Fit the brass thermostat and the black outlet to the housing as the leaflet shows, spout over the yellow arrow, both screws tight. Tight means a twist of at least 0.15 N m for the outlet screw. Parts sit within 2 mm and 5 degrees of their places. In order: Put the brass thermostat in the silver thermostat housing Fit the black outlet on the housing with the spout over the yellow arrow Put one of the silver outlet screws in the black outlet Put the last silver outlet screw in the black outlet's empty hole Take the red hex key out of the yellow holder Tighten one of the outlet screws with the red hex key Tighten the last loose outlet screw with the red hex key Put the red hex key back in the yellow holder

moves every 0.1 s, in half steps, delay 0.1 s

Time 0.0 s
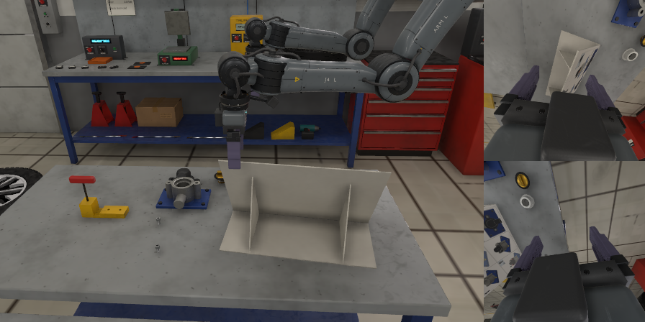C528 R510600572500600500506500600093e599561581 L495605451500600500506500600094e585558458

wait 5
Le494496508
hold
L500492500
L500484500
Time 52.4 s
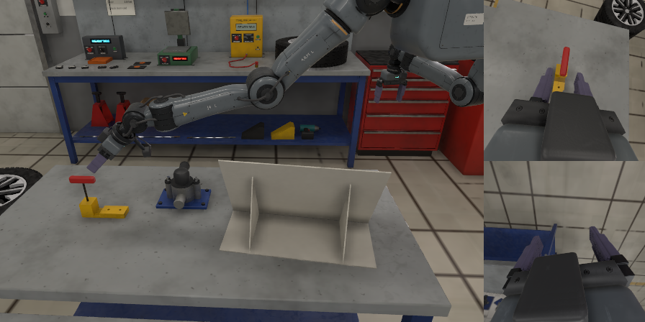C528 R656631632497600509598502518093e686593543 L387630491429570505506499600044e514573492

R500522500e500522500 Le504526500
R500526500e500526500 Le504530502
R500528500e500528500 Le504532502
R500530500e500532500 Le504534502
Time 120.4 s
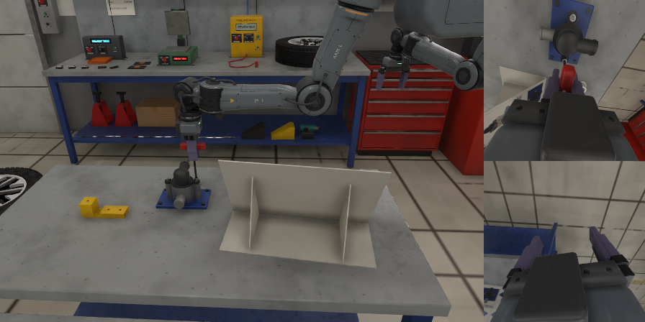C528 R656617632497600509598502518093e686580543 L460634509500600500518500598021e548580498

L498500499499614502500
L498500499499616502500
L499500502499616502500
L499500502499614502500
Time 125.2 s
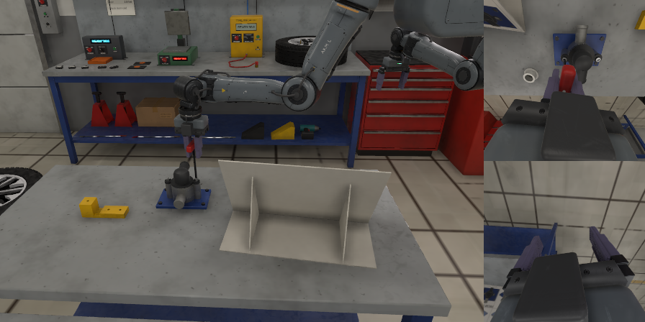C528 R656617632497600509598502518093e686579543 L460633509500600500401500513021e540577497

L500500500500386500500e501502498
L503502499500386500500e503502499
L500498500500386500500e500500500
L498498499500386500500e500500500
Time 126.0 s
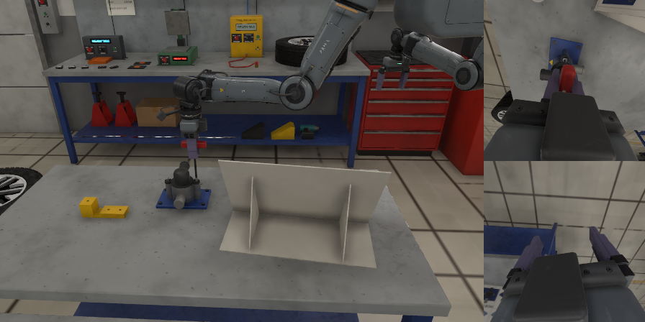C528 R656617632497600509598502518093e686580543 L460633509500600500505500400021e539577497

L500500500500434500500e494498504
L497500501
L500506500
L502510501500500500500
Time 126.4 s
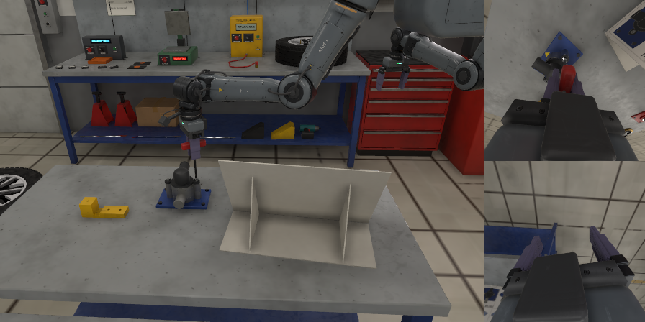C528 R656617632497600509598502518093e686580543 L459633509500600500544500410021e538576498

hold
hold
hold
L499500502501548498500
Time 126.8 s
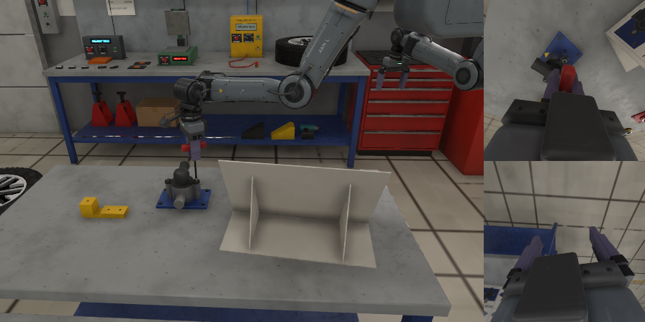C528 R656617632497600509598502518093e686580543 L460634509500600500544500410021e538576499

L500500500501598498500
L502500501502614501500
L502500501502614501500
L502500501500616500500
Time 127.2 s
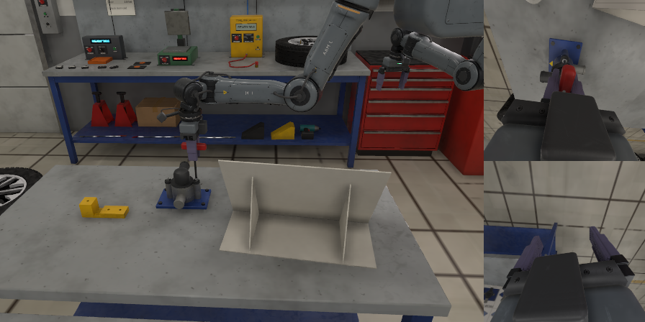C528 R656617632497600509598502518093e686580543 L460634509500600500477500403022e542578497

L500500500500616500500
L500500500501614498500
L500500500501614498500
L500500500500614500500
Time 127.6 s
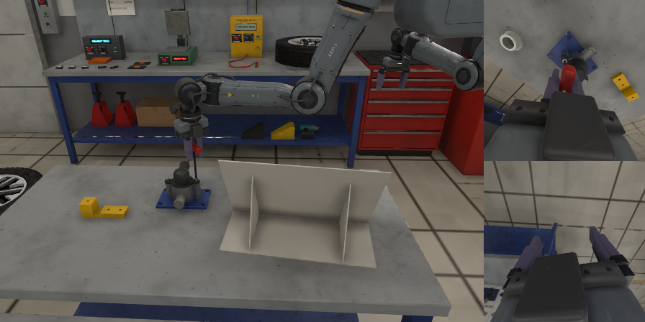C528 R656617632497600509598502518093e686580543 L460634509501600500410501456022e546580496

L501500498500614500500
L501500498500614500500
L500500500500614500500
L498500499500614500500
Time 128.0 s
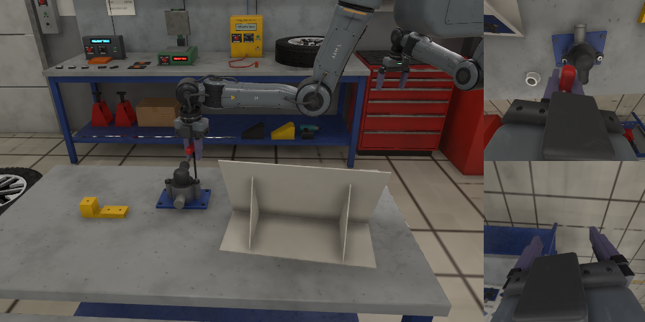C528 R656617632497600509598502518093e686580543 L460634509500600500409500542022e549581497

L498500499500614500500
L498500499500614500500
L498500499499614502500
L498500499499614502500
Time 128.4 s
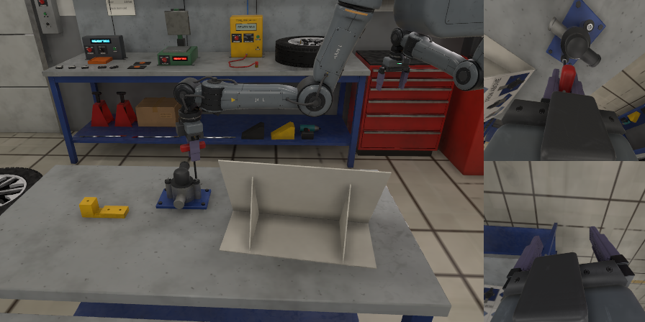C528 R656617632497600509598502518093e686580543 L460634509500600500464500593021e549581497

L497500501499614502500e482494504
L497500501500614500500
L497500501500614500500
L499502502499614502500
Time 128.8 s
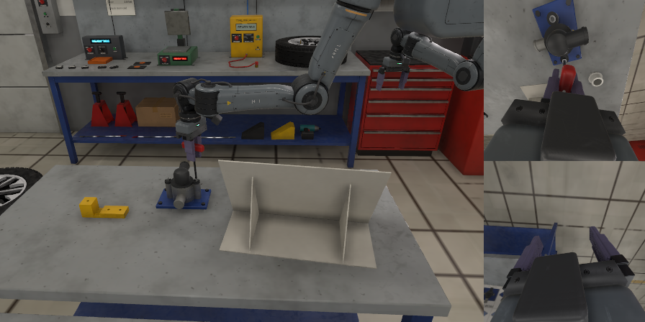C528 R656617632497600509598502518093e686580543 L459634509500600500549500587021e546579499

L499502502499614502500
L499502502499614502500
L499502502500614500500
L499502502502614501500e484492496
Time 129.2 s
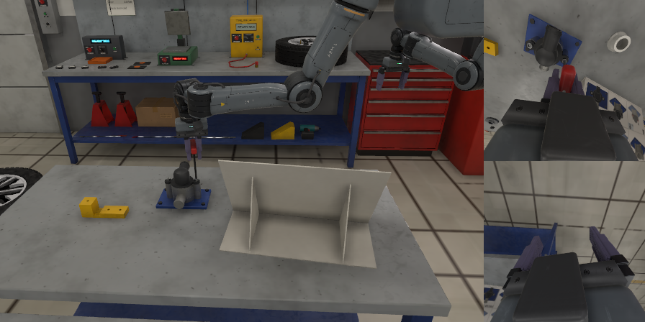C528 R656617632497600509598502518093e686580543 L459634509500600500600500507021e541578498

L499502502502614501500e497498496
L501502503502614501500e501502498
L502502501500614500500e503502499
L502502501500614500500e500500500
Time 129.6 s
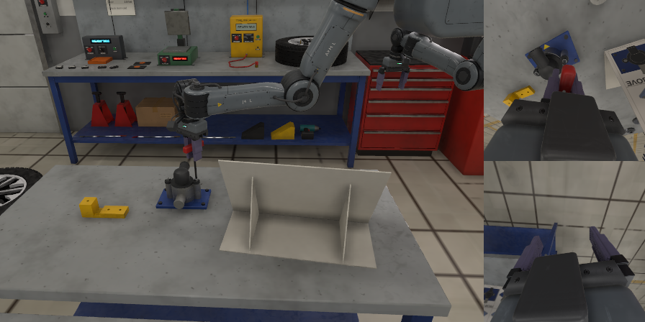C528 R656617632497600509598502518093e686580543 L459634509500600500576500436021e539576498

L502502501502614501500e500500500
L500502500501614498500e502500501
L500502500500614500500e500500500
L502502501500616500500e496498498
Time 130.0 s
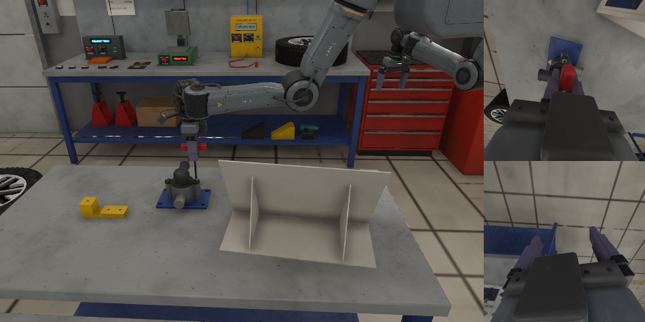C528 R656617632497600509598502518093e686580543 L460635509500600500489500401021e539577498

L502502501500608500500e492496498
L500502500501566498500
L501500498501522498500
hold
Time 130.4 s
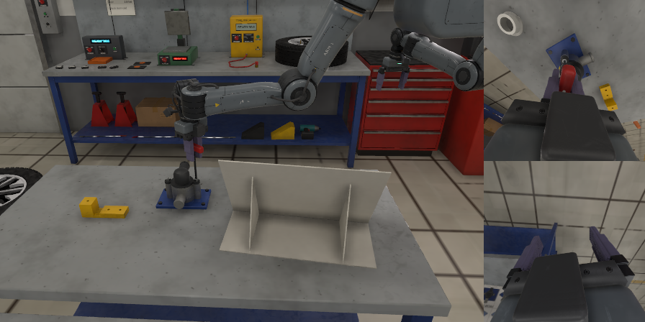C528 R656617632497600509598502518093e686580543 L459635509501600500432500426021e537576498

hold
L500494500
L500488500501492498500
L500490500500452500500
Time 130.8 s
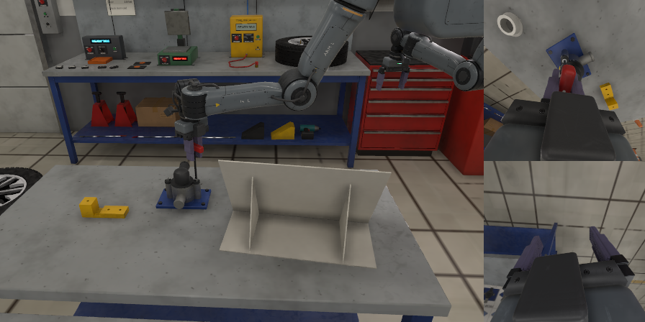C528 R656617632497600509598502518093e686580543 L460634509500600500433500426021e537576498

L502498501500410500500
L502500501500392500500
L500498500500388500500
L498498499499388502500
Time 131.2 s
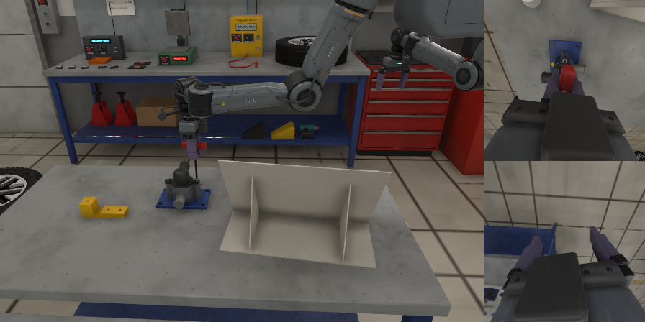C528 R656617632497600509598502518093e686580543 L460633509501600501494501400022e541578501

L500500500497388501500
L500500500500388500500
L500500500500390500500
L500500500500390500500
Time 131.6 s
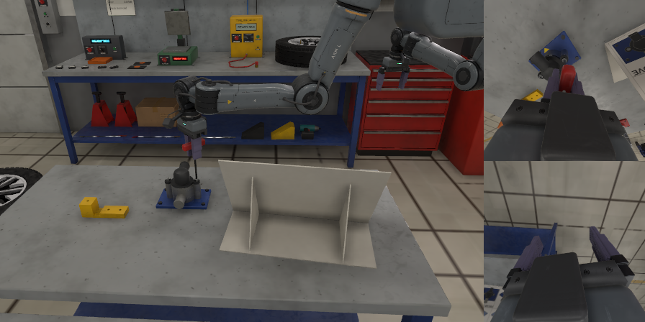C528 R656617632497600509598502518093e686580543 L460633509500600501572500430021e546580500

L499500502500388500500
L500500500500388500500
L500500500497390501500
L500500500497390501500
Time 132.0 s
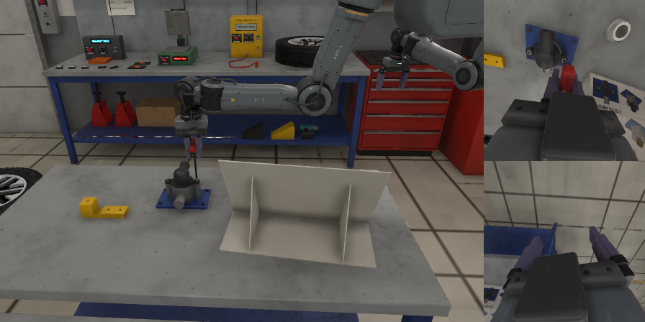C528 R656617632497600509598502518093e686580543 L460633509500600500600500509021e549581498

L500500500500390500500
L500498500502390501500
L500498500500388500500
L500500500500388500500
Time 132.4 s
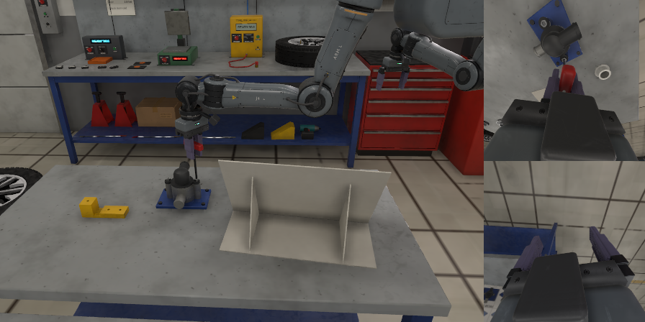C528 R656617632497600509598502518093e686580543 L460633509499600500567500574021e550581497

L498500499500390500500
L500500500500390500500
L500500500500390500500
L500500500500390500500
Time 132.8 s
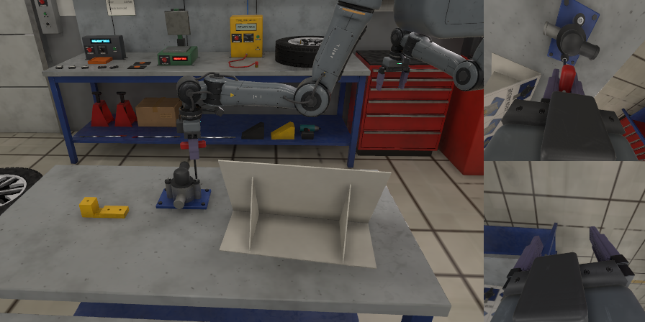C528 R656617632497600509598502518093e686580543 L460633509500600500488500599021e548580496

L500498500500388500500e472488502
L500500500500388500500
L499500502500388500500
L500500500501388498500
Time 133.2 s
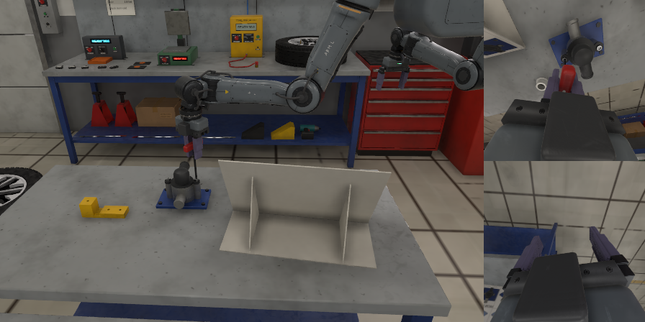C528 R656617632497600509598502518093e686579543 L460633509500600500411500546021e543578496

L500498500501390498500e479492503
L500498500500390500500e491498500
L500500500498390499500e498500499
L500502500500388500500e501500503
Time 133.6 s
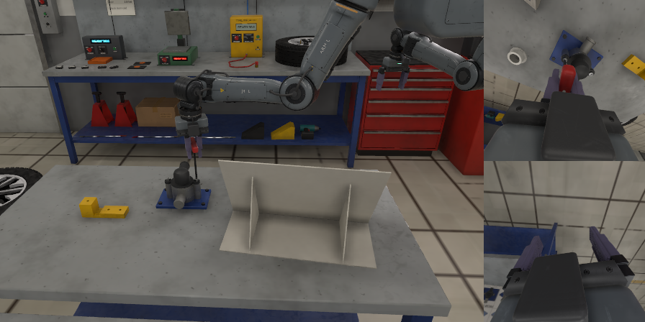C528 R656617632497600509598502518093e686580543 L460633509500600500407500463021e539577497

L500502500500396500500e500500504
L500502500500436500500
L500502500500478500500
L500506500
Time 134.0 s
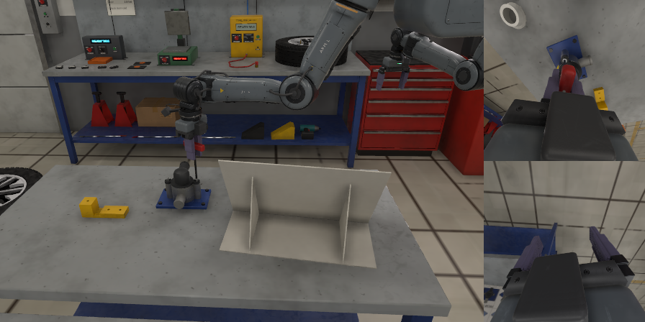C528 R656617632497600509598502518093e686579543 L460633509500600500444500417021e539576497

L502510501
hold
hold
hold
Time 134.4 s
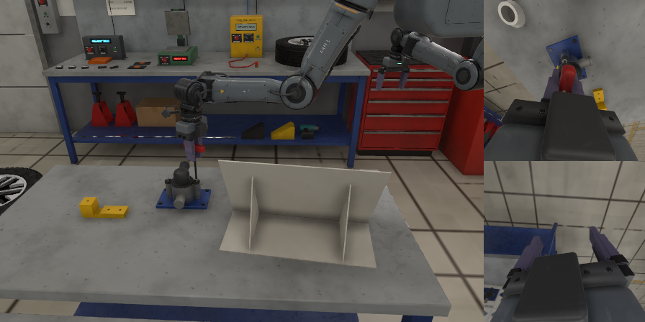C528 R656617632497600509598502518093e686579543 L460635509500600500445500417021e539577499

L500500500501550498500
L500502500501598498500
L501502498500612500500
L502502501500614500500
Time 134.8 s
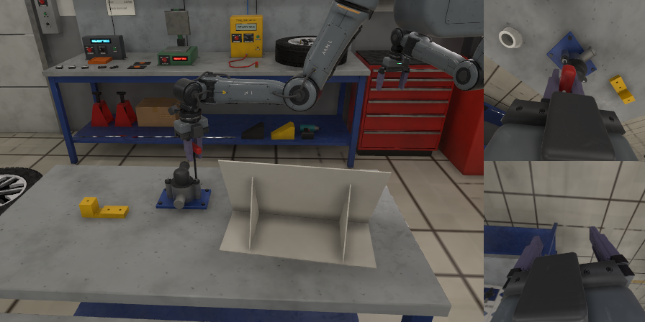C528 R656617632497600509598502518093e686579543 L460635509500600500413500451022e541577498

L500502500500616500500
L501502498500616500500
L501502498500614500500
L500502500500614500500
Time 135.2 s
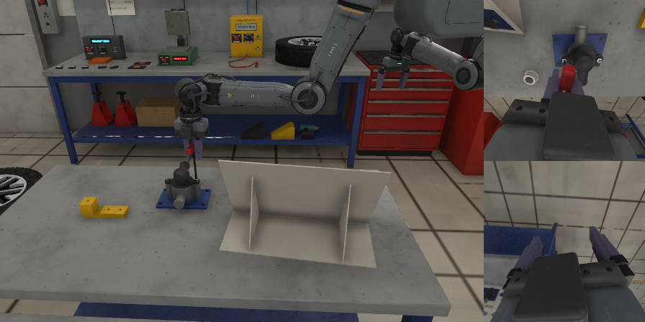C528 R656617632497600509598502518093e686579543 L460635509500600500407500537021e546580497

L500502500498614499500
L500502500498614499500
L500502500500614500500
L500502500500614500500
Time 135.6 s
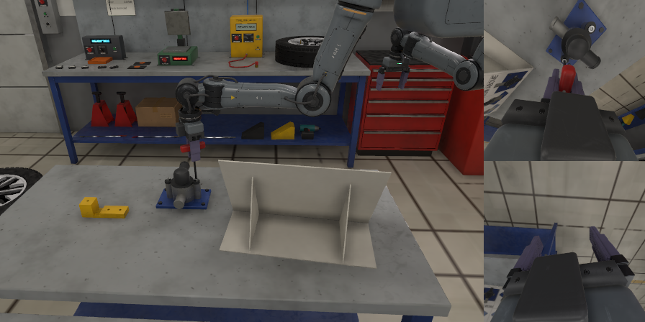C528 R656617632497600509598502518093e686579543 L459635509500600500459500591021e549580497

L500502500500614500500
L498502499500610500500
L498502499499588502500
L500502500499562502500
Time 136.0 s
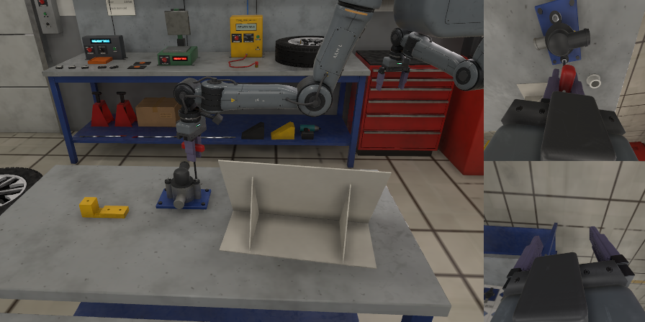C528 R656617632497600509598502518093e686579543 L459635509500600500550500586021e549580497

L499502502500552500500
L497502501500550500500
L499502502500538500500
L499502502500524500500
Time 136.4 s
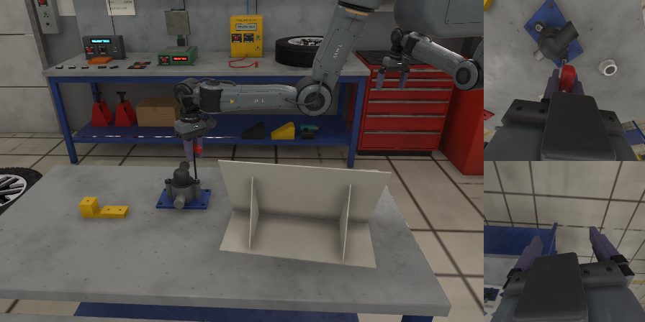C528 R656617632497600509598502518093e686579543 L460635509500600500579500561022e548580498

L500500500500498500500
hold
hold
hold
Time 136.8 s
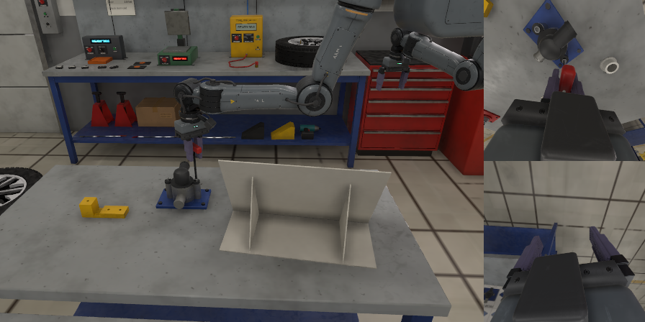C528 R656617632497600509598502518093e686579543 L460635509500600500581500559022e549580498

hold
L500500500500508500500
L500500500500518500500
L500500500500522500500
L499500502500526500500
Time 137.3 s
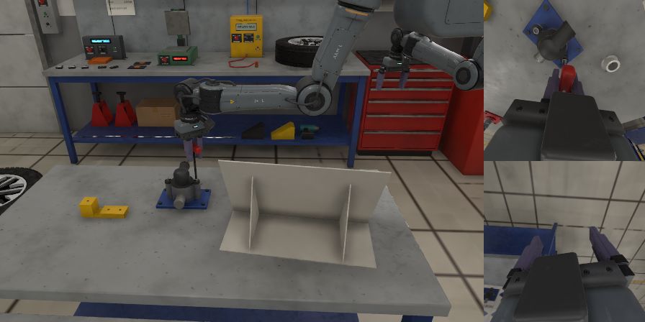C528 R656617632497600509598502518093e686579543 L460635509500600500584500555022e548580498

L499500502498528499500
L499500502498526499500
L500500500500520500500
L500500500500514500500
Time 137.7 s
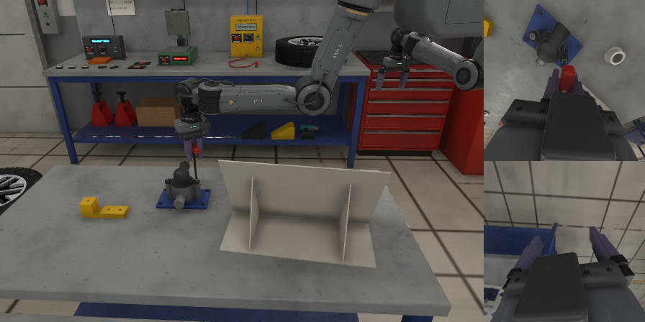C528 R656617632497600509598502518093e686579543 L460635509500600500592500540022e548580498

L499500502498512499500
L499500502498512499500
L499500502500512500500
L499500502500510500500
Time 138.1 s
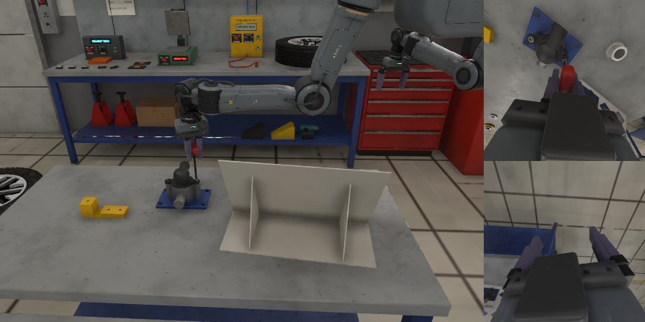C528 R656617632497600509598502518093e686579543 L460635509500600500594500533022e547580498

L499500502500508500500
hold
hold
L499500502498490499500
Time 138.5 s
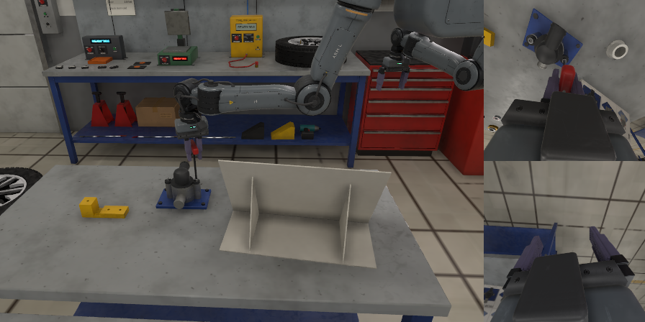C528 R656617632497600509598502518093e686579543 L460635509500600500595500531022e547580498

L499496502498476499500
L500478496500478500500
L498460486502486501500
L486460470500480500500
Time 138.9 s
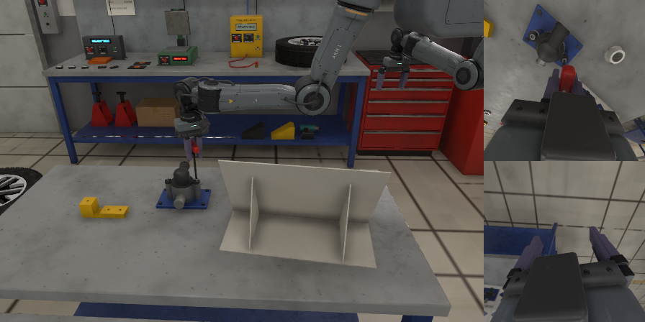C528 R656617632497600509598502518093e686579543 L459634509500600499592500540022e548580498

L468468457498470499500
L440482449500456500500
L420498450500444500500
L409508454500434500500
